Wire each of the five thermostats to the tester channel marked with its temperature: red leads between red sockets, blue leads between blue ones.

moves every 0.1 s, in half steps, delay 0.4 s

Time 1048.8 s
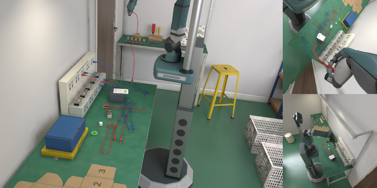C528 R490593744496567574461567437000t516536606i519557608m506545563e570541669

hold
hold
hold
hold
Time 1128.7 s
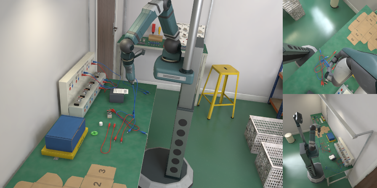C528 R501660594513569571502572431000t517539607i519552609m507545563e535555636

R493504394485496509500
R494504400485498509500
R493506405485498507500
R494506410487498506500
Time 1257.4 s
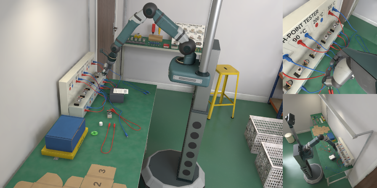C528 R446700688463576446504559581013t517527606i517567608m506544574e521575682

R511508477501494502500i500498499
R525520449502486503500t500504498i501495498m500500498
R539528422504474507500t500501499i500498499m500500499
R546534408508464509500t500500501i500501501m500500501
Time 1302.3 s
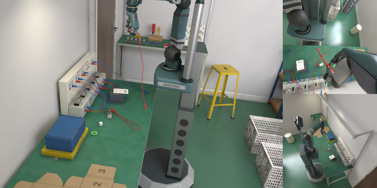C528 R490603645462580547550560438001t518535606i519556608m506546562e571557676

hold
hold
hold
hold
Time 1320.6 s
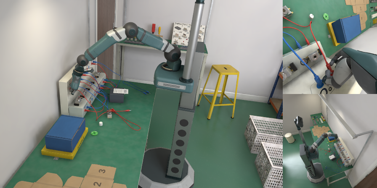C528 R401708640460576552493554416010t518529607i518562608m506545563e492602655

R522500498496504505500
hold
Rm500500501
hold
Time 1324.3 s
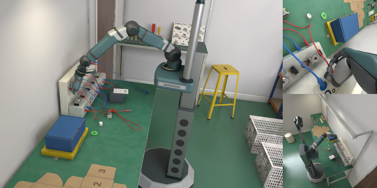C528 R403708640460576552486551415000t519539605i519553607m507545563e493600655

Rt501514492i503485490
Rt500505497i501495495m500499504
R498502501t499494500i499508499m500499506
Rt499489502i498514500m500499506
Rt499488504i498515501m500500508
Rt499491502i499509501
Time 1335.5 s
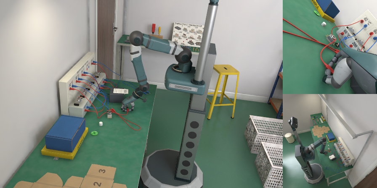C528 R494755659496599511403499475004t518530606i519554608m507544566e503617662

R501502497539454532500t500503498
R503502498538458538500m500501498
R503502498535464537500
R502502499528472534500t499503498i500494497
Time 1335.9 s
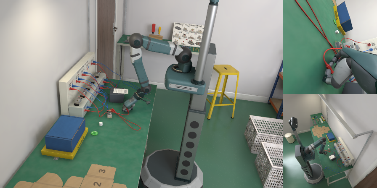C528 R494755659475591533419500441003t518531606i519554608m507544566e502620659

R500502500520482525500m500500499
R500500500508492514500
R500492500t499502499i501495497
R500480500t499500499i501496498
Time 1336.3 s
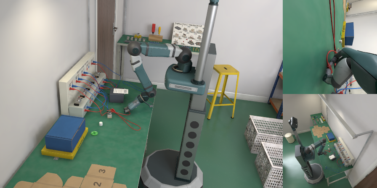C528 R493754659447574542437500422003t518532606i520554608m507545564e500632655

R501470502500500500500t499499499m500499502
R500464500
R500470500m500499503
Rt500501500
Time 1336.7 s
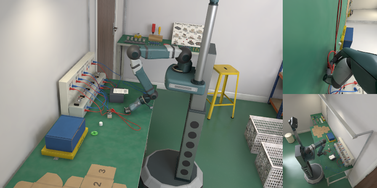C528 R492753659436563543444500417003t518532606i519554608m507545563e500638654

hold
hold
hold
R496482498503498489500t500502499m500500501
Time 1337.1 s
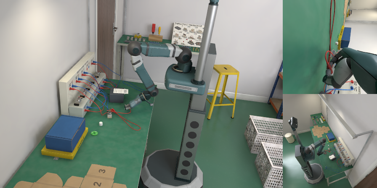C528 R493746659436563543444500417003t517530606i519553608m507544565e501631654

R492464495506498475500t500507497i501492495
R490452492511496468500t501511494i502488492m499500500
R492450491514492466500t501513493i503486490m500501498
R491440489518488461500t502514492i504483488
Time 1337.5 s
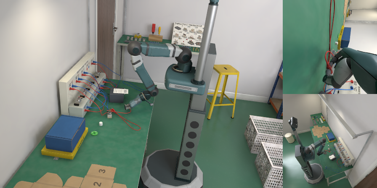C528 R493746659436563544444500417003t518531606i519553608m507544566e501631654

R488428489521482459500t502516491i504481486m500500497
R481406488525476464500t502518488i505479483m500500498
R473390491527468471500t502520486i505477481
R460382496526464481500t502522484i506475478
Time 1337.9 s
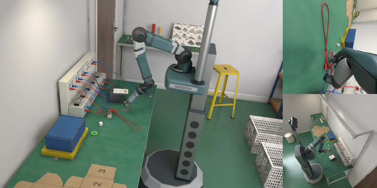C528 R491737658449573546450519416001t518534606i519554608m506544566e507609654

R449384506525464487500
R437392520524468490500t503522485
R431412536523472488500i506475479
R431460564521482480500
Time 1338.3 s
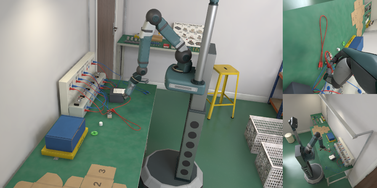C528 R487718656457574551473544414000t518534606i519554608m507545563e526580657

R437510584516490476500
R452544586511500479500
R466552575505508485500
R479546560502510492500
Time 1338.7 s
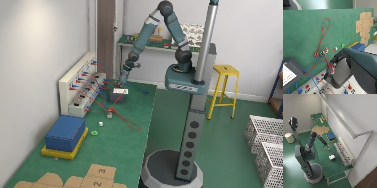C528 R474697660451570553496559419000t518535606i519554608m507545563e543567662

R482536547500510493500
R489520528
Rt502518487i506477481m500501499
Rt501514491i504480485m500501498
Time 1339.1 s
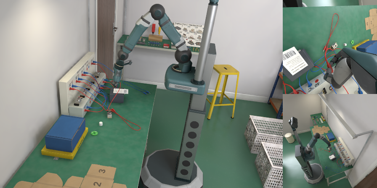C528 R466705676462572557504563423000t518535606i519554608m507545563e532574668

Rt501510493i504483488m500501497
Rt500507495i503486490m500500498
R496502505i503485490m500499500
R482510520501504502500
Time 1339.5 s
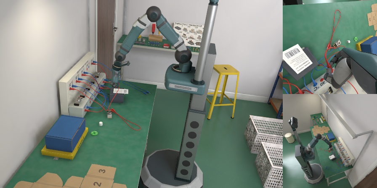C528 R464709681465573559503564423000t518535606i519554608m507545563e527578670

R466520540501506502500
R451528554501508502500
R445532560502508503500
R447536559502508503500t500509494i503484489m500500501
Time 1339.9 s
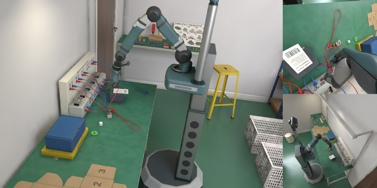C528 R463709681465573559503564423001t518534606i519554609m507545561e527578671

R453540553502506503500t501512493i504482487
R460548539t502515491i505480485
R470556523501502502500t502517489i505478482
R477558512t502520487i506476480
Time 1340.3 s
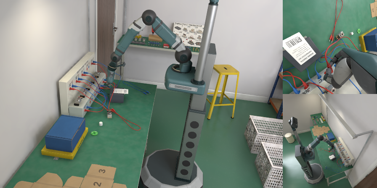C528 R454715692468572561497564423000t518534606i519554609m507545561e520585675

R483558506t503522485i507475477
R487556501t502519488i506477481m500501500
R491552496t502515491i505480485m500501498
R491544489500498500500t501511493i504483488
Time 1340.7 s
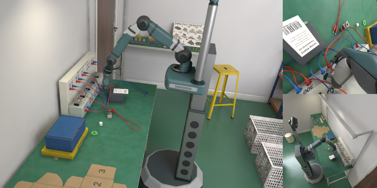C528 R446725699469571563495565424000t518534606i519554608m507545562e513596680

R489538483500496500500t500507495i503486490
R488536481t501512493i503484490m500500501
R488534484501496502500
R490532487
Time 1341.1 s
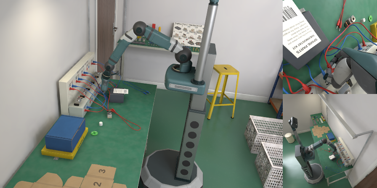C528 R443737700469571563495565424000t518534606i519554608m507546561e508606681

R489528493
R493518497
R497506499500500500500
hold
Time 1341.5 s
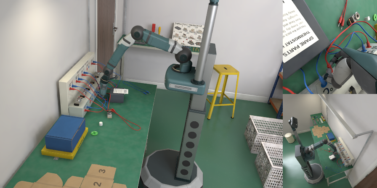C528 R441744696467571562497565424001t517534606i519554609m507546562e504613679

hold
hold
R492500503501502509500
R485500502501504516500
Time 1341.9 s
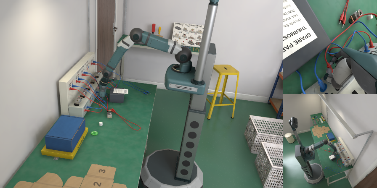C528 R440747696467571562497565424001t517534606i519554609m507546562e503616679

R480500503
R480500503500500504500
R480500503
R483500503
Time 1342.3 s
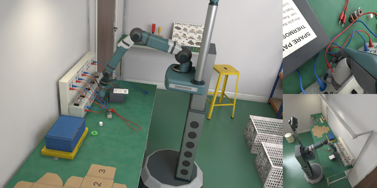C528 R439747696464570562494565424001t517534606i519554609m507546562e503616679

Rt502513493i503482489m500499501
R491500501t502516491i504480486
Rt502518489i504478484
Rt503521487i506476481
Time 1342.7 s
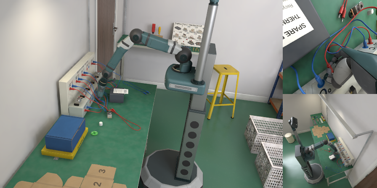C528 R435747696462568563491564424001t518534606i519554609m507546562e503618679

Rt503523484i506474478
Rt504526483i507473477
Rt503523486i506476480m500500501
Rt501512494i502489491m500499505
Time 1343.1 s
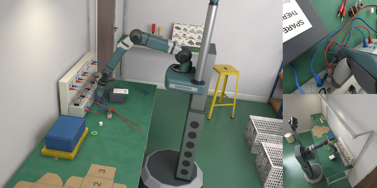C528 R434747696462568563491564424000t518534606i519554609m507545563e503618679

Rt499500500i500504498m500501508
Rt500496502i499509499m500499510
Rt499495502i497510499
Rt499495501i498508499
Rt499498499i499503500
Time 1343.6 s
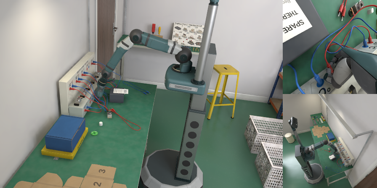C528 R434747696462568563491564424000t518534606i519554609m507544564e502618679

Rt500500499i500499500
R507500500500502500500
R516498499
R525498499498504501500
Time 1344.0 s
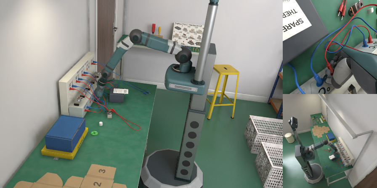C528 R434747696462568563491564424008t518531608i518563608m507543573e502618679

R527498498
R521500499499502498500
hold
R503500501
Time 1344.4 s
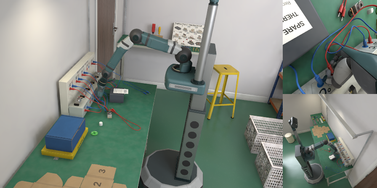C528 R435747696463568563490564424009t517530607i518564608m507543574e503618679

hold
hold
Rt500501500i500499500
Rt500505499i500495500
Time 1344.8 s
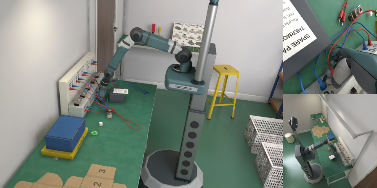C528 R439747696464569563489564424009t517530607i518564608m507543574e503615679

hold
R500502500t500504500i500495500
Ri500495500
Rt500501500i500495500
Rt500497500i500495500
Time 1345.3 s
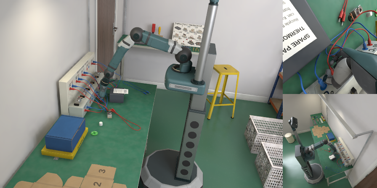C528 R439747696464569563489564424005t517532606i518561608m507543574e503615679

Ri500495500
Ri501495499
Ri501495499
Ri501495499
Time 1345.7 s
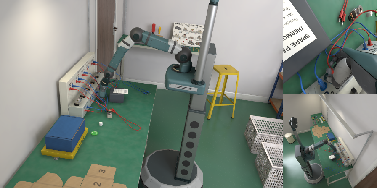C528 R439747696464569563489564424000t517535606i519556608m507543574e503616679

Rt501504498i501497498
Rt501511496i501492495m500500497
Rt501512495i501491494
Rt501511495i501491494m500500497
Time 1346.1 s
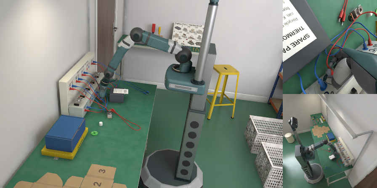C528 R439747696464569563489564424000t517532606i519551608m507543574e503616679

Rt501511495i501490493m500500497
Rt501512495m500500497
Rt502512494i502489492m500500497
Rm500500497
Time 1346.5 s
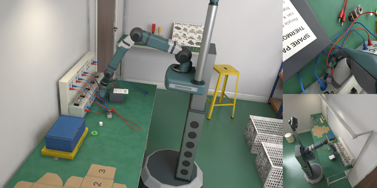C528 R439747696464569563489564424000t517535606i521550608m507543571e503616679

Rt502513493i503488492m500500497
Rm500500497
R494500501m500500497
R483498503t502514493i503487491m500501498
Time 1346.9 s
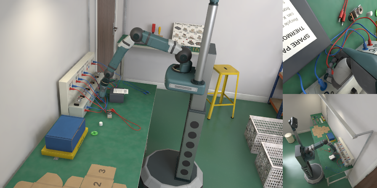C528 R439747696464569563489564424000t518535606i519550607m507544568e503616679

R475498506t502515492i503487490m500501498
R468496508t502517491i504486489
R468496508t502518490i504484488
R471494506i503485490
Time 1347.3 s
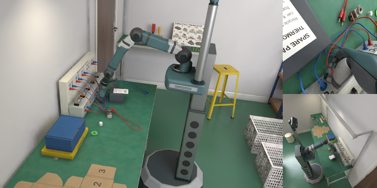C528 R439747696464569563489564424000t518535606i519550607m507544564e503616679

R475496506499502503500
hold
R482494504
R486496504
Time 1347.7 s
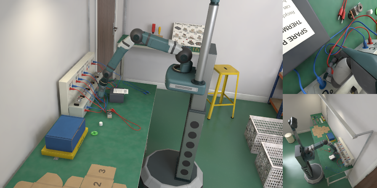C528 R437747696465569563490564424000t519536605i520550606m507545563e503618679

R491496501
R497498499
R498498501
R498498501
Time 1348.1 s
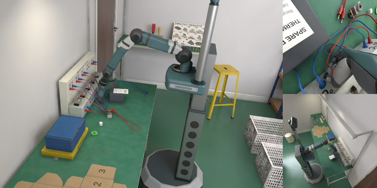C528 R437747696464569563489564424000t519536605i520550606m507545563e503618679

hold
hold
R496500500500498500500t501517491
Rt501510495i502493494m500500503
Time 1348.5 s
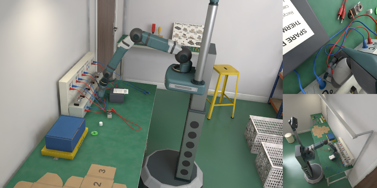C528 R437747696464569563488564424000t519536605i520550607m507545563e503617679

R497498502500500500500t499500500i499507499m499499506
R497498502t499492502i498516501m499499510
Rt499490503i498517501
Rt499490502m500500505
Rt499496499i499504500m500500502
Rt500500498
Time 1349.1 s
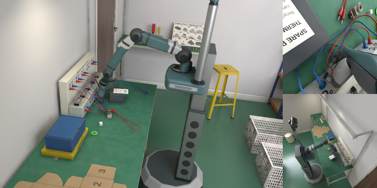C528 R437747696464569563489564424000t518536605i519552607m507544565e503617679

Rt500501499i500499500m500500501
R504500500
R506500499
R506500499
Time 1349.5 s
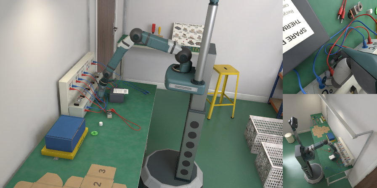C528 R437747696464569563489564424014t517526607i517567607m506543573e503617679

hold
hold
R500496500
R503482498
R509466495
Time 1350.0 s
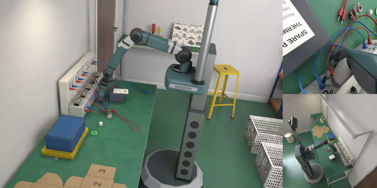C528 R438747696464569563489564424013t517527607i517567608m506543574e503616679

R514452503
R519442516500502500500
R526428531500506500500
R535412537500508500500
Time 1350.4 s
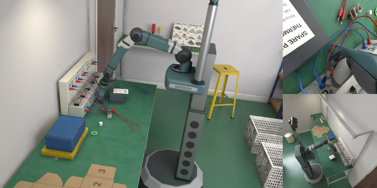C528 R438746696464569563489564424013t517527607i517567608m506543574e503615679

R543392535499508498500
R553382528499506494500
R572388528498504482500
R590408531497502472500
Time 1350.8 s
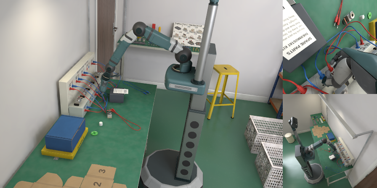C528 R442734698465569563487564424013t517527607i517567608m506543574e508604680

R609456536496500463500
R622502537493500458500
R629532538489502455500
R629538538485502453500
